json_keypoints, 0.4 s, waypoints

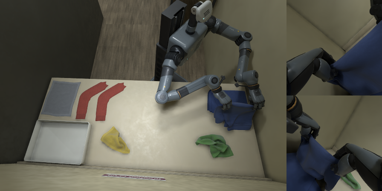R 559 -212 172, 42 4 -91, 86 -35 38, 3, tips 18 43 121, 25 63 125, 6 62 125, -13 55 121. L 709 -95 170, 46 -10 -88, -69 58 -42, 2, tips 16 -41 122, 25 -59 125, 6 -61 125, -13 -55 121. Base. Camera 390 -833 1196, -28 26 -92, 74 67 -4
{"right": {"points": [508.0, -216.1, 281.0, 549.0, -207.7, 168.0, 568.4, -215.6, 176.8], "thumb": [18.0, 43.1, 120.9], "index": [24.9, 62.8, 125.2], "middle": [5.6, 61.8, 125.4], "ring": [-13.2, 54.7, 121.4]}, "left": {"points": [654.2, -83.6, 276.2, 701.4, -88.7, 165.5, 717.0, -101.8, 175.0], "thumb": [16.2, -41.0, 121.5], "index": [24.6, -59.0, 124.8], "middle": [5.6, -60.8, 124.9], "ring": [-13.3, -55.2, 121.4]}, "base": [0.0, 0.0, 0.000]}

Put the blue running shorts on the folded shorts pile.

{"right": {"points": [424.9, -120.5, 196.7, 479.3, -118.1, 89.3, 495.6, -125.4, 99.3], "thumb": [21.9, 69.7, 105.7], "index": [22.9, 38.9, 115.2], "middle": [5.6, 49.1, 119.8], "ring": [-13.4, 54.1, 120.5]}, "left": {"points": [570.9, 19.1, 187.1, 631.7, 2.4, 84.5, 644.0, -8.9, 95.6], "thumb": [22.0, -70.0, 106.3], "index": [22.7, -38.8, 115.3], "middle": [5.6, -48.7, 119.4], "ring": [-13.5, -54.2, 120.9]}, "base": [-0.3, 0.0, 0.000]}
